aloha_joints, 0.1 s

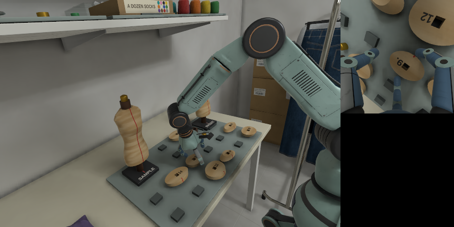R joints -33 26 103 -31 57 -42, 396 175 57, 3 -37 -93, -9 92 -37, 85, tips 0 -51 147, 43 25 147, -44 25 147. Torso joints 156. Base. Camera -63 650 569, 72 -55 -41, -64 -76 -10
[-0.582, 0.452, 1.804, -0.535, 0.990, -0.725, 0.60, 0.000, -0.051, 0.147, 0.043, 0.025, 0.147, -0.044, 0.025, 0.147, 0.156, 0.000, 0.000, 0.000]

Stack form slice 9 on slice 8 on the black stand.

[-0.579, 0.460, 1.808, -0.539, 0.978, -0.720, 0.44, 0.000, -0.038, 0.147, 0.033, 0.019, 0.147, -0.033, 0.019, 0.147, 0.156, 0.000, 0.000, 0.000]
